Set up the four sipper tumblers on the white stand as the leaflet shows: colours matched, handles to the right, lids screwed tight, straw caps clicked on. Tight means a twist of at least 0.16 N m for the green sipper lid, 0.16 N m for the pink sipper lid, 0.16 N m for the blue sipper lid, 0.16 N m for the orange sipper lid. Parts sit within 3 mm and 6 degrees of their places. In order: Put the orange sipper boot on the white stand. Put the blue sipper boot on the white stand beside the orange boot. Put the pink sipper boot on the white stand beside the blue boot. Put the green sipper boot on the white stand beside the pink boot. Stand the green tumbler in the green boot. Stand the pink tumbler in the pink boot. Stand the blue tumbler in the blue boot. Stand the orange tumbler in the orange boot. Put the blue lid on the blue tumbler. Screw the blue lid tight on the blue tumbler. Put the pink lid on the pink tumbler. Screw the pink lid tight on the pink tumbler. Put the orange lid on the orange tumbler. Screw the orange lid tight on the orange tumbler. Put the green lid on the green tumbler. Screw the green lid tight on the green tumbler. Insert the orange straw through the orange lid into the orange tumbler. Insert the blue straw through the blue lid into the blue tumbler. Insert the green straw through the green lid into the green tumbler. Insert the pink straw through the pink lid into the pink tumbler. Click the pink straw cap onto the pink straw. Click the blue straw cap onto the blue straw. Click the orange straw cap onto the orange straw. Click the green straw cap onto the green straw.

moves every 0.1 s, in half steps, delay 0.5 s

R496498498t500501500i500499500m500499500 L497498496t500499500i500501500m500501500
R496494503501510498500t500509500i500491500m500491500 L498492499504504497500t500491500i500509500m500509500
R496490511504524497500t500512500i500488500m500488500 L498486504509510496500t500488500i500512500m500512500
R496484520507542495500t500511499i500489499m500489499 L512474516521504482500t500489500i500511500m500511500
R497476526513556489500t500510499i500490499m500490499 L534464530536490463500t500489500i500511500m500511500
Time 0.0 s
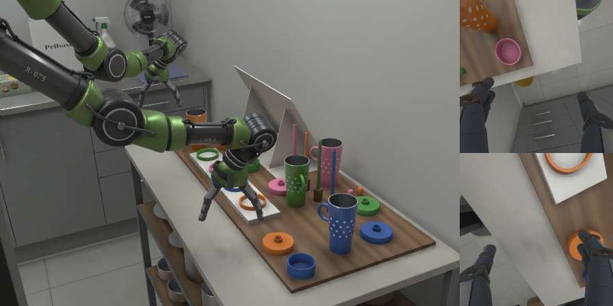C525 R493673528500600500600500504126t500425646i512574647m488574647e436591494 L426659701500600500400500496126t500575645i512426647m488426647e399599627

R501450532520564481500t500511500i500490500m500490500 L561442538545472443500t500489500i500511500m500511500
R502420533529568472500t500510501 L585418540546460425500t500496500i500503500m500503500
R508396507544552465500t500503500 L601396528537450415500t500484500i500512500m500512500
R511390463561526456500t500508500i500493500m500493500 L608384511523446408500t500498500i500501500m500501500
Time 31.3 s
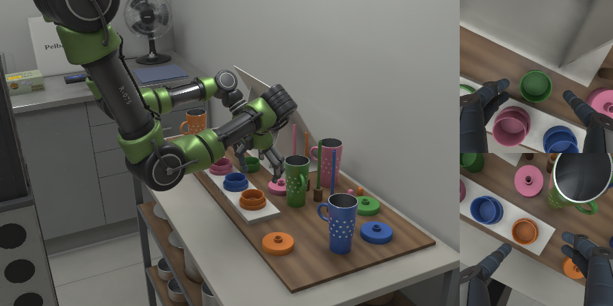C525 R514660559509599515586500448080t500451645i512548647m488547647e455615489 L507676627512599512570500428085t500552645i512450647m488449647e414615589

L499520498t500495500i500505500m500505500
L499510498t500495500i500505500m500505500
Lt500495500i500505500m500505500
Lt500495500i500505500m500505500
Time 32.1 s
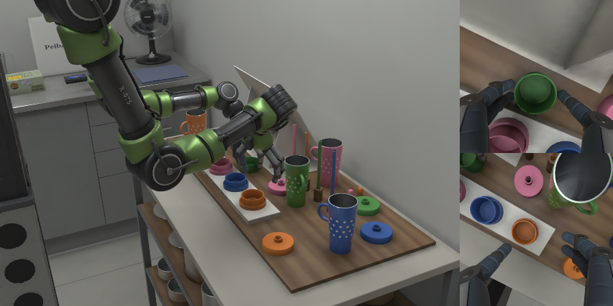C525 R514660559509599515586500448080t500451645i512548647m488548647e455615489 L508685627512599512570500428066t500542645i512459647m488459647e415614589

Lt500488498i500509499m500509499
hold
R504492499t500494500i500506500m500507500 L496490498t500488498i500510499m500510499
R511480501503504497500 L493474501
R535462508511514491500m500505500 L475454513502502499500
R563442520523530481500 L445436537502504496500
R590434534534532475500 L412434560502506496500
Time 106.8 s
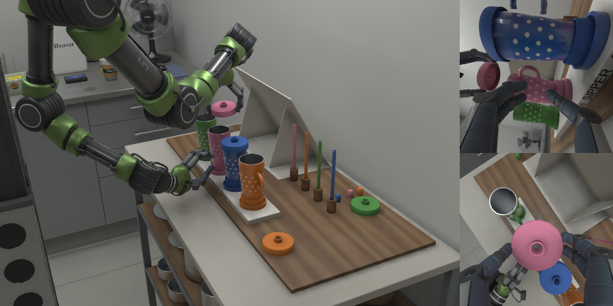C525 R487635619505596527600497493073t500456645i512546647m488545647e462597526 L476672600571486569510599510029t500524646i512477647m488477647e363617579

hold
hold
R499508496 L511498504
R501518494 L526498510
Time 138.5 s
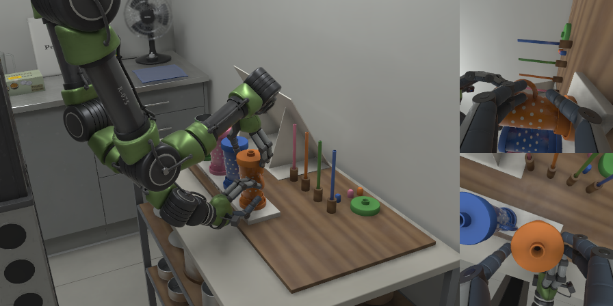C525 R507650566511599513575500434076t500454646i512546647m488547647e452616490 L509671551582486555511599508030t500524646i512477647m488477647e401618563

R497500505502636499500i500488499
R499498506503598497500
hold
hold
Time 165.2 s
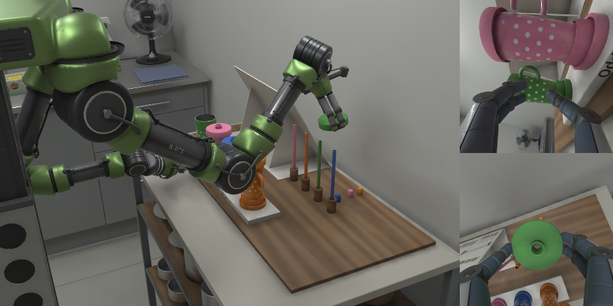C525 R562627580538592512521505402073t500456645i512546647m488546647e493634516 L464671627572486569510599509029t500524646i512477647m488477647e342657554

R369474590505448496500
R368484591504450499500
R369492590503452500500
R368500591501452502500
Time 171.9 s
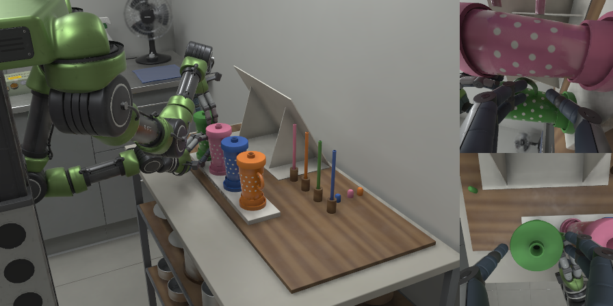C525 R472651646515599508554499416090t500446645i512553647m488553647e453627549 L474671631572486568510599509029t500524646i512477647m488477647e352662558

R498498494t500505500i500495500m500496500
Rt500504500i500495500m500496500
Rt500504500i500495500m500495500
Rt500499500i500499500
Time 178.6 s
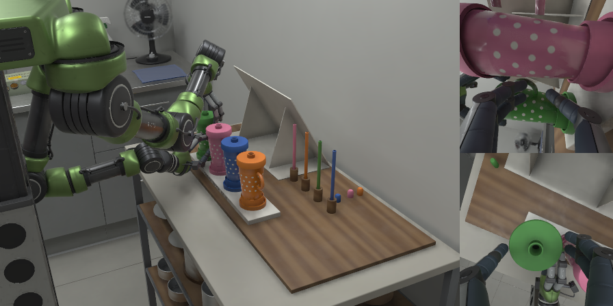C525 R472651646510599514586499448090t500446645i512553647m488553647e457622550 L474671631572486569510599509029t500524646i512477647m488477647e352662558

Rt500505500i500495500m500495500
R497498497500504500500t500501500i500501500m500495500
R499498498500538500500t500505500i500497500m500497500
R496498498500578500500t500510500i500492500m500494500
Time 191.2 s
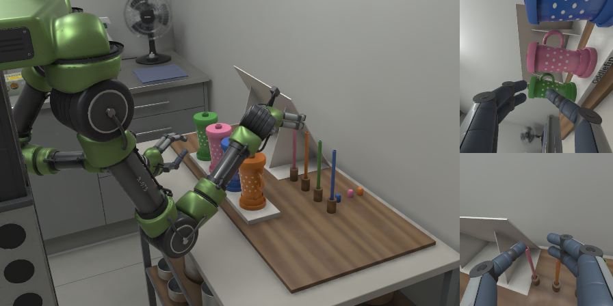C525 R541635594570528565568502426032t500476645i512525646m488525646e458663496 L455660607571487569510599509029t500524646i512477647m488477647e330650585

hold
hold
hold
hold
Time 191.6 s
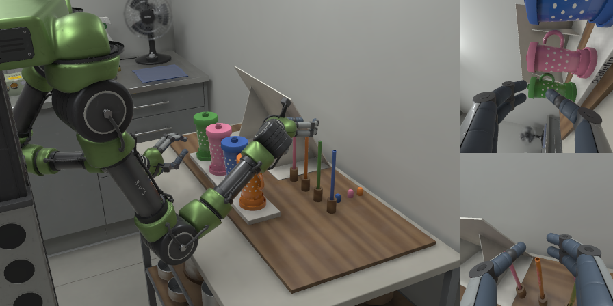C525 R548637589571519568570500428033t500475645i512525647m488524646e459664492 L455660607571487569510599509029t500524646i512477647m488477647e330650585

R497500500
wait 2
R499498498
hold
R499498498
hold
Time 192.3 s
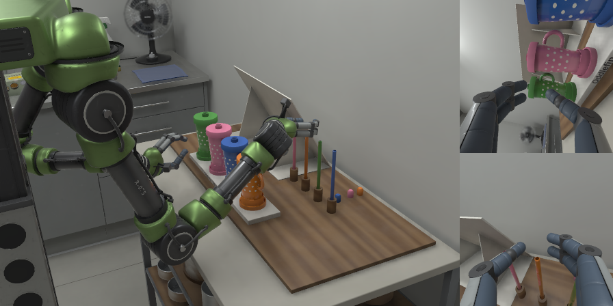C525 R548638589571519568569500428034t500474645i512525647m488525647e458664491 L455660607571487569510599509029t500524646i512477647m488477647e330650585

R499504498
R499514498
R499532498t500505500i500494500m500495500
R499548498
R499554498t500505500i500494500m500495500
R499548498t500505500i500494500m500495500
R497536500t500505500i500494500m500495500
Rt500505500i500494500m500495500
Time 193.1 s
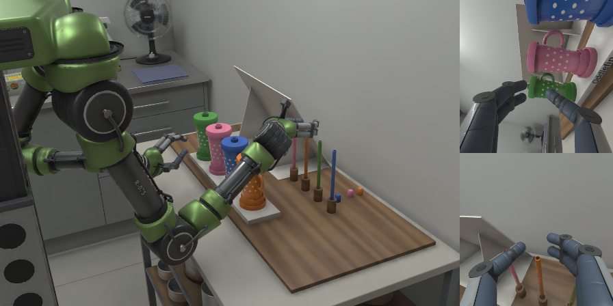C525 R548639589571519568569500428034t500474645i512525647m488525647e458665491 L455660607571487569510599509029t500524646i512477647m488477647e330650585

R497508497t500505500i500494500m500495500
Rt500505500i500494500m500495500
Rt500505500i500494500m500495500
R499498498t500502500i500497500m500495500
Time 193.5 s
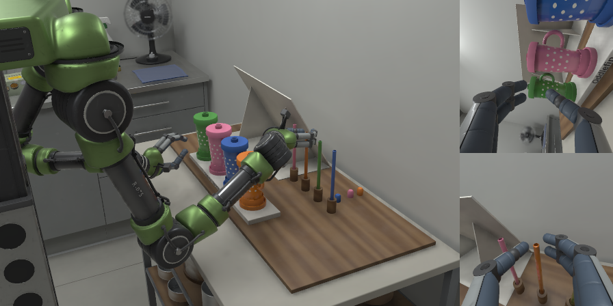C525 R548647589571519568570500428021t500480645i512518647m488519647e456666490 L455660607571487569510599509029t500524646i512477647m488477647e330650585

Rm500499500
Rt500505498i500495498m500497499
Rt500509496i500492496m500494497
Rt500511495i500491495m500492496
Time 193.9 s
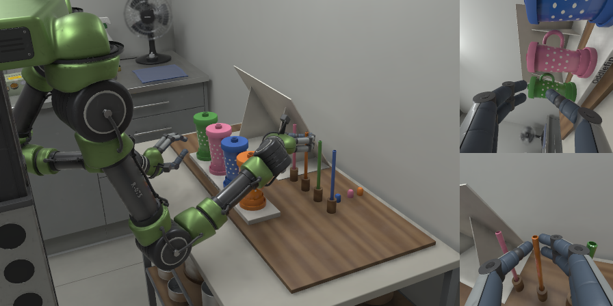C525 R548650589571519568569500428009t500486645i512511647m488513647e455666489 L455660607571487569510599509029t500524646i512477647m488477647e330650585

R499496498t500510496i500491496
R497484497
R497464497
R496430495502498499500
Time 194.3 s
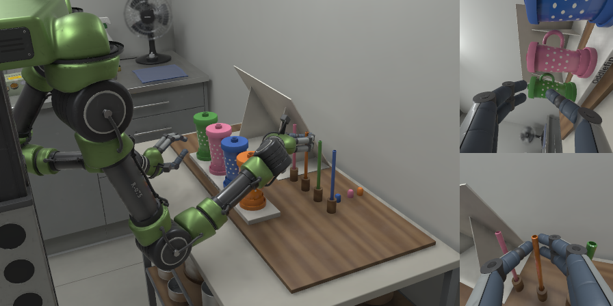C525 R548650589571519568569500428007t500487646i512510648m488511647e455666489 L455660607571487569510599509029t500524646i512477647m488477647e330650585

R490400490506494495500
R468384477516482484500
R441384463524468472500
R416392455526456468500
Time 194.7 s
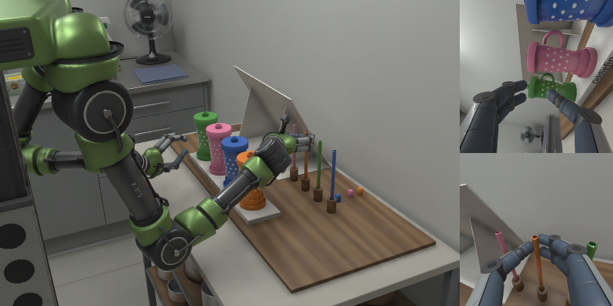C525 R548649589571519568570500428005t500488645i512509647m488511646e455666489 L455660607571487569510599509029t500524646i512477647m488477647e330650585

R401396455520448471500
R389400459506442485500
R386402465490438498500
R388408465478440511500
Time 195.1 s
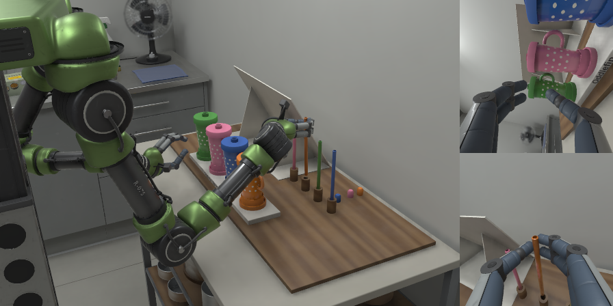C525 R546635588569515571572500431005t500488645i512509647m488511646e458665491 L456660608571487569510599509029t500524646i512477647m488477647e330650585

R397416463470444517500
R418438466470456517500
R442460470477470513500
R466480481486484509500
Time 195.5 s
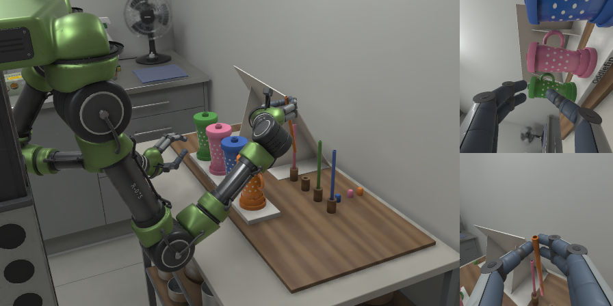C525 R531617582548497588588495452005t500488645i512509647m488511646e458665487 L455660607571486569510599509029t500524646i512477647m488477647e330650585

R483490488493492504500
hold
hold
hold
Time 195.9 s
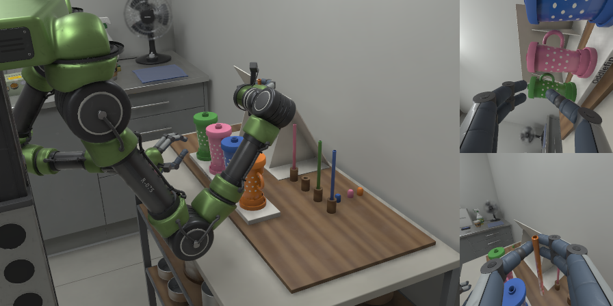C525 R513604577518512598598497482005t500488645i512509647m488511646e470660492 L456660607571487569510599509029t500524646i512477647m488477647e330650585

R497500490
R494500477
R491502458498500501500
R490504444
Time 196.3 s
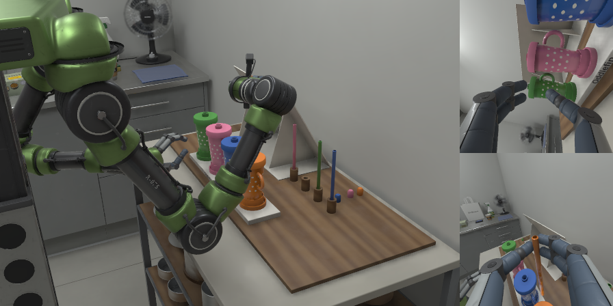C525 R509601574511519598599500489005t500488645i512509647m488511646e473658493 L455660607571487569510599509029t500524646i512477647m488477647e330650585

R491504445497500503500
R493504454
R494510471
R496518485
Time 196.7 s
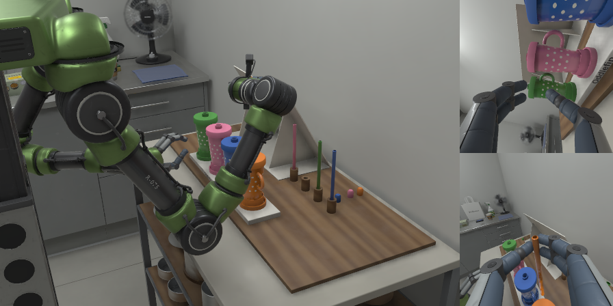C525 R508602573510519598599500489004t500488645i512509647m488511646e473659493 L455660607571487569510599509029t500524646i512477647m488477647e330650585

R496528495 L497500500
R499534498499500498500
R499546498
R499558498
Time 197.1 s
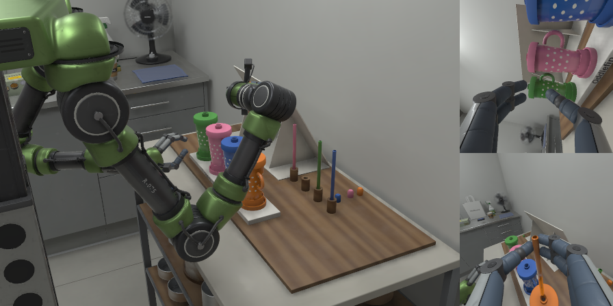C525 R507602564510521597599501489005t500488645i512509647m488511646e472660489 L455660607571487569510599509029t500524646i512477647m488477647e330650585

R496580498
R496600498
R497612497
R497610497
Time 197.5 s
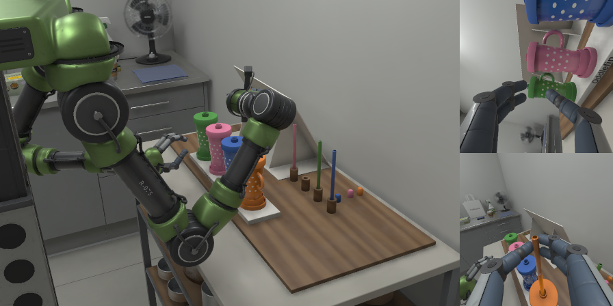C525 R507607563510521597599501489004t500488645i512509647m488511646e469662487 L455660607571487569510599509029t500524646i512477647m488477647e330650585

R499596498
R499580498
R499564498
R499554498
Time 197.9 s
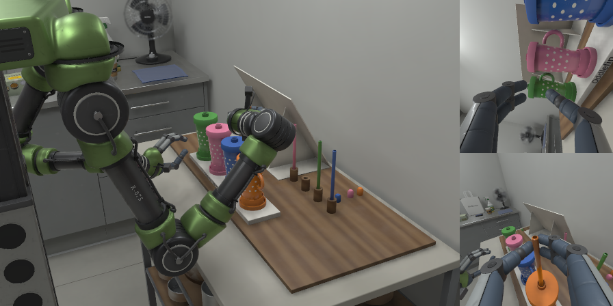C525 R507621563510521597599501489004t500488645i512509647m488511646e460665483 L455660607571487569510599509029t500524646i512477647m488477647e330650585

R497538497
R497526497
R499514498
hold
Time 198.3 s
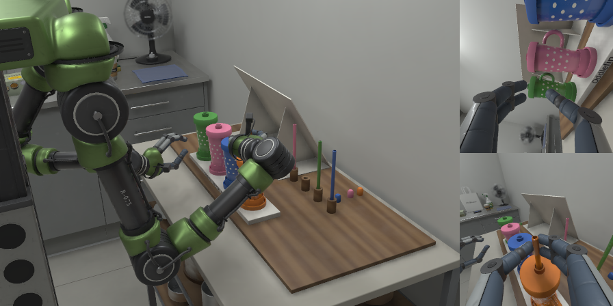C525 R507637563510521597599501489004t500488645i512509647m488511646e451668479 L455660607571487569510599509029t500524646i512477647m488477647e330650585

hold
hold
R499500498500498500500t500504499i500496499m500496499
R499500498500496500500t500499500i500499500m500499500
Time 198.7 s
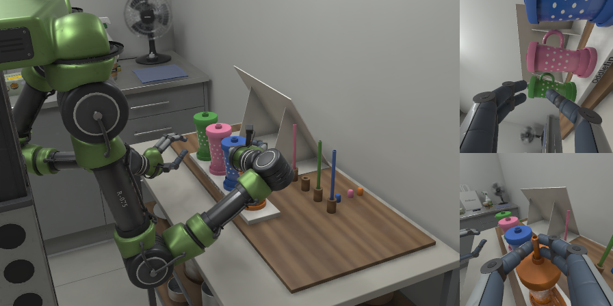C525 R507643563510521597599500490004t500488645i512509647m488511646e447669478 L455660607571487569510599509029t500524646i512477647m488477647e330650585

Rt500499500i500501500m500502500
Rt500498500i500503500m500503500
Rt500497500i500504500m500504500
Rt500492500i500510499m500508500
Rt500491500i500511499m500512500
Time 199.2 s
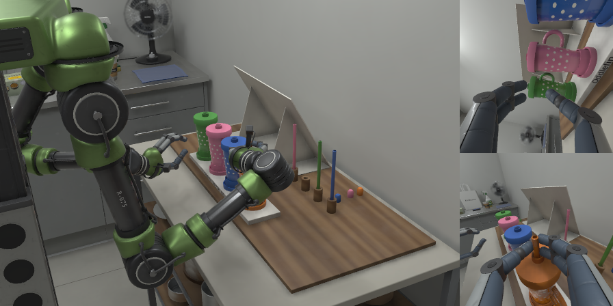C525 R507644563510521597599500490005t500488645i512510647m488511647e447669478 L455660607571487569510599509029t500524646i512477647m488477647e330650585

R499496498t500493500m500513500
R499484498i500504500m500505500
R499466498m500500499
R500432497m500498500
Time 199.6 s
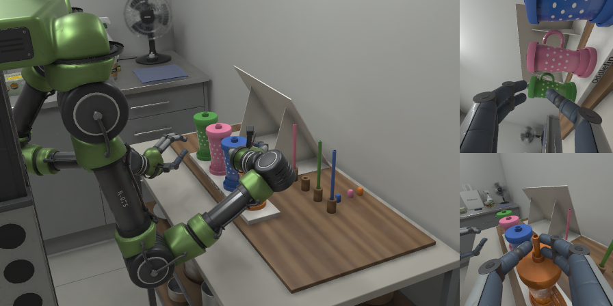C525 R507644563508521597600500491012t500485645i512513647m488514647e448669478 L455660607571487569510599509029t500524646i512477647m488477647e330650585

R509404498t500497500i500502500m500501500
R542398497500504500500m500501500
R580408496500512500500t500498500i500502500m500501500
R614434494501520502500
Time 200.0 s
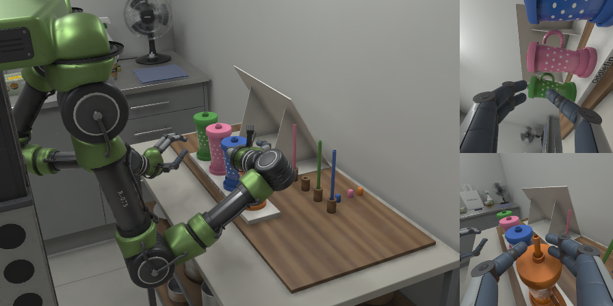C525 R507643563509521597600500491030t500477646i512523646m488525647e448669478 L455660607571487569510599509029t500524646i512477647m488477647e330650585

R633456492503528500500
R642478490503532500500
R643494486502530499500
R642516481502526499500
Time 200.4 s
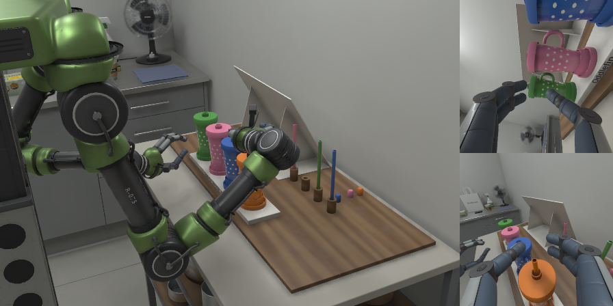C525 R511629563510522597599500490034t500474646i512524646m488525646e456667481 L455660607571486569510599509029t500524646i512477647m488477647e330650585

R636536476502520499500
R621560473502514499500
R598574474
R563572479500506497500
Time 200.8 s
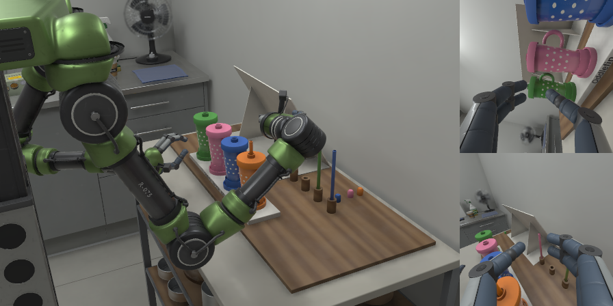C525 R533622562524521595597501476034t500474646i512525647m488525646e470662484 L455660607571487569510599509029t500524646i512477647m488477647e330650585

R534558488
R512536493
hold
hold
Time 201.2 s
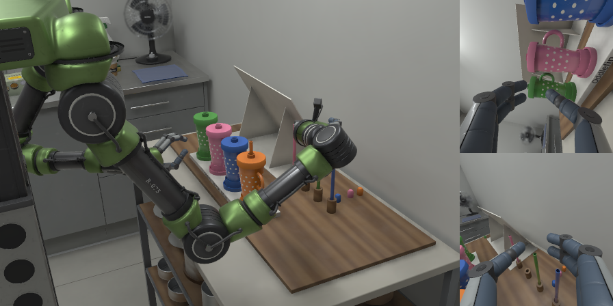C525 R556628559533520592594501466034t500474646i512525647m488525646e479657484 L455660607571487569510599509029t500524646i512477647m488477647e329650585

hold
hold
hold
R497510500
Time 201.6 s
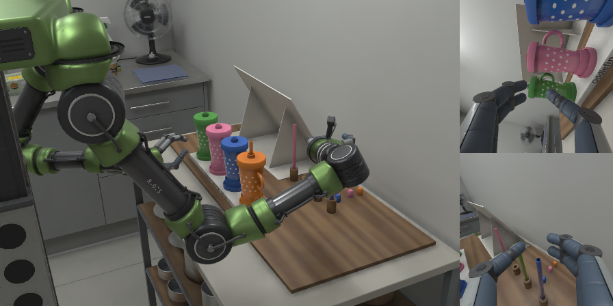C525 R562637557535519592593500464034t500474646i512525647m488525646e480657482 L455660607571487569510599509029t500524646i512477647m488477647e329649585

R497522500t500504500i500496500m500496500
R497542500t500505500i500495500
R497554500t500505500i500495500m500496500
R497554500t500505500i500495500m500496500
R497544500t500505500i500495500m500496500
R499526498t500505500i500495500m500496500
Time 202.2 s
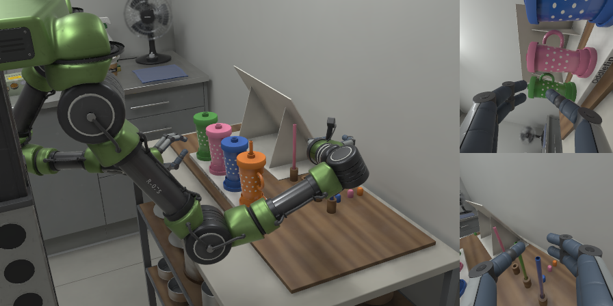C525 R562638557535519592593500464034t500474646i512525647m488525646e480657482 L455660607571487569510599509029t500524646i512477647m488477647e329650585

R499512498t500505500i500495500m500496500
Rt500505500i500495500m500496500
Rt500505500i500495500m500496500
Rt500505500i500495500m500496500
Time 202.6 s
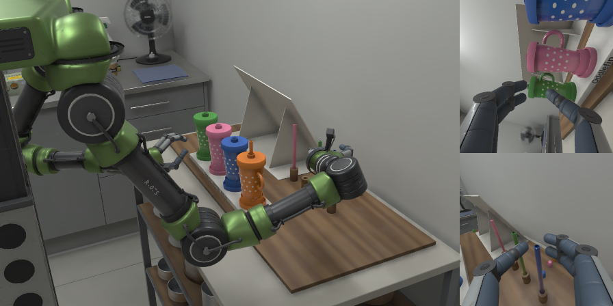C525 R562646557535519592593500464023t500480646i512519647m488520646e478658482 L455660607571487569510599509029t500524646i512477647m488477647e329650585

Rt500501500i500499500m500496500
Rm500496500
R497500500t500502499i500498499m500499500
Rt500507497i500495498m500498499
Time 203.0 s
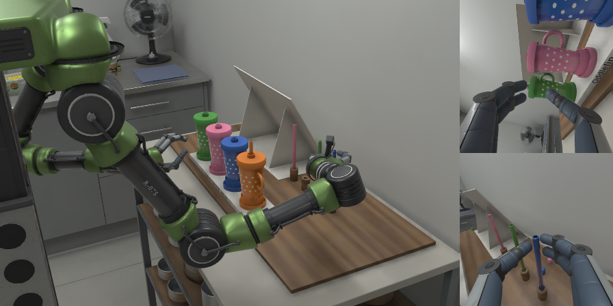C525 R562649557535519592593500464012t500486646i512513647m488516646e477659482 L455660607571487569510599509029t500524646i512477647m488477647e329650585

Rt500510496i500493497m500496498
R499490498t500511495i500491496m500493497
R499472498t500510496i500491497
R497438500
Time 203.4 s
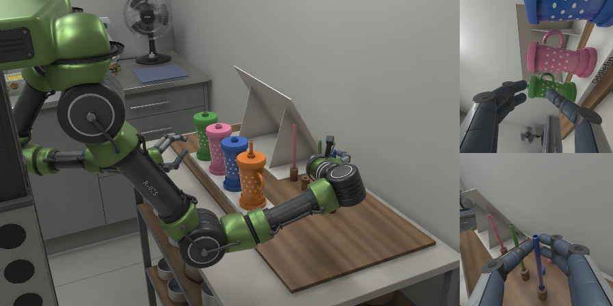C525 R562649557535519592593500464008t500487646i512512647m488512647e477659482 L455660607571487569510599509029t500524646i512477647m488477647e329650585

R493398504
R473372514500504500500
R445364534502508499500
R417372550502510499500
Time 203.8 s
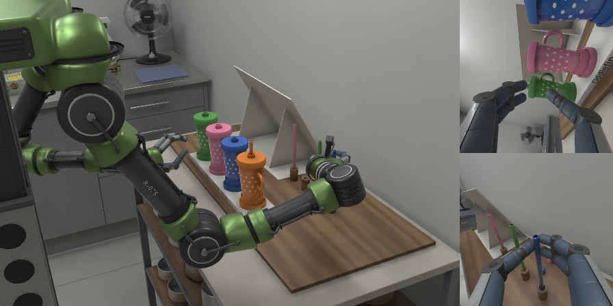C525 R562649557535520592593500464005t500489645i512511647m488512646e477659482 L455660607571487569510599509029t500524646i512477647m488477647e329650585

R394384564502510499500
R382394571
R375406574
R372420577503496500500
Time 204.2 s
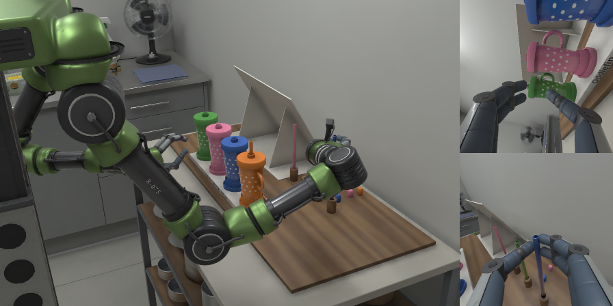C525 R561636558536520591593500463005t500490645i512511647m488512646e480657483 L455660607571487569510599509029t500524646i512477647m488477647e329650585

R369432580503486500500
R366446582501476502500
R364458586500468500500
R366474589500464500500
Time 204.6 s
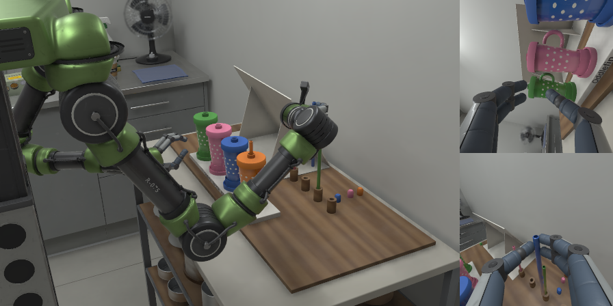C525 R546616567541520589591500458005t500490645i512511647m488512646e476658487 L455660607571486569510599509029t500524646i512477647m488477647e329650585

R372486590502462499500
R391498582500466500500
R417504563500474500500
R448504540500484500500
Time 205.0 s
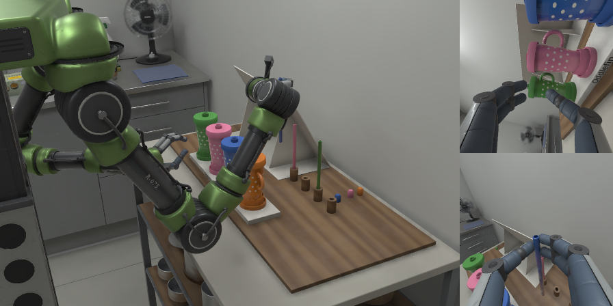C525 R525604581536519591593500463005t500490645i512511647m488512646e472658495 L455660607571486569510599509029t500524646i512477647m488477647e330650585

R471502519
hold
hold
R497498497500498500500
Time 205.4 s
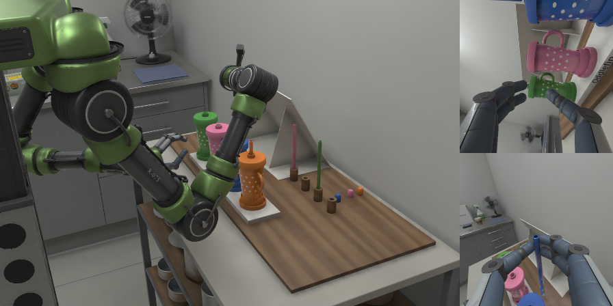C525 R503601596518519597598500482005t500490645i512511647m488512646e470657504 L455660608571487569510599509029t500524646i512477647m488477647e330650585

hold
R500498497
R499500496
R500500487
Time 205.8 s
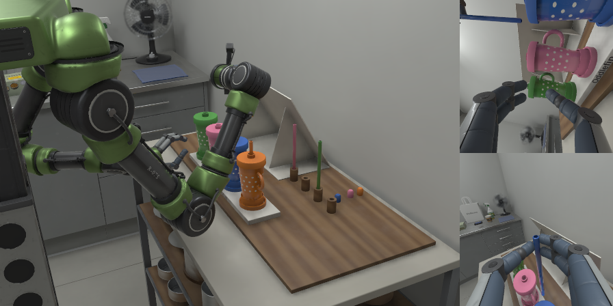C525 R497601602511519597599500489005t500490645i512511647m488512646e468656506 L455660608571487569510599509029t500524646i512477647m488477647e330650585

R498500476
R496500457
R494502445
R494504445500500503500t500509497m500492497
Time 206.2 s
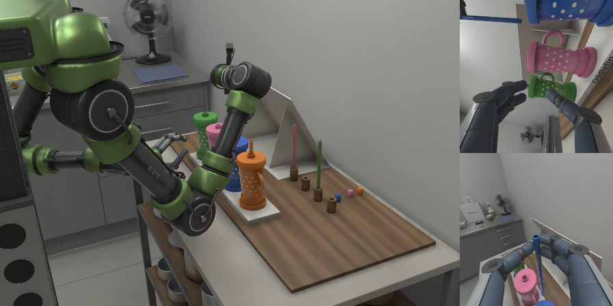C525 R497601602510520598599500490005t500490645i512511647m488512646e468656507 L455660608571487569510599509029t500524646i512477647m488477647e330650585

R494504455
R497510471
R499518486
R499526496
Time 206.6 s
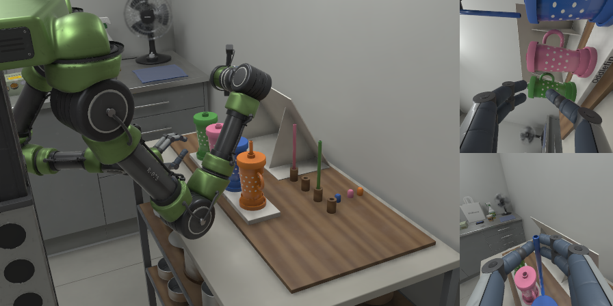C525 R496602598510520598599500490005t500490645i512511647m488512646e468657505 L455660608571487569510599509029t500524646i512477647m488477647e329650585

R499534498
R497544497
R497558497
R497580497
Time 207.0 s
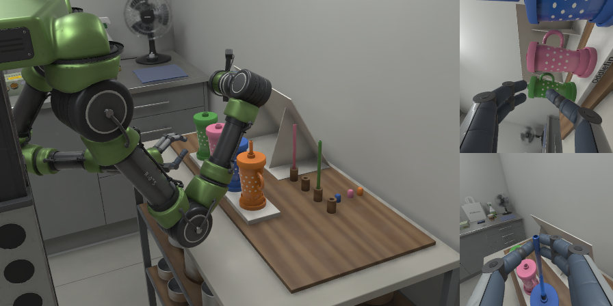C525 R496603591510520598599501490005t500489645i512511647m488512646e467659500 L455660607571487569510599509029t500524646i512477647m488477647e329650585

R497600497
R497612497
R497610497
R497596497
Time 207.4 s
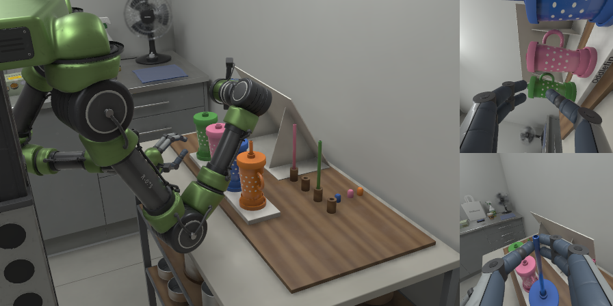C525 R496609591510520598599501490005t500489646i512511647m488512646e464661498 L455660608571487569510599509029t500524646i512477647m488477647e330650585

R497580497
R497564497499502498500
R499554498
R499538498
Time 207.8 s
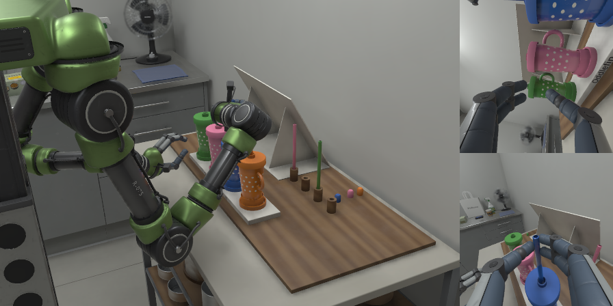C525 R496626591510520598599501490005t500489646i512511647m488512646e455665491 L455660608571487569510599509029t500524646i512477647m488477647e330650585

R499526498
R500514497
hold
hold
